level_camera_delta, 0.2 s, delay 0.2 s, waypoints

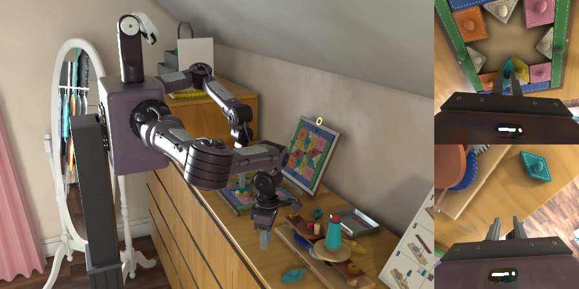R 133 678 975, -1 100 1, -34 1 -94, 28. L 87 679 1370, 0 100 1, 8 1 -100, 14. Base. Camera 1759, -1 35 94, 100 2 0

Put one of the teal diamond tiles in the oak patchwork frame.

R555501423499541499500 L500500500500500500487 B500500500
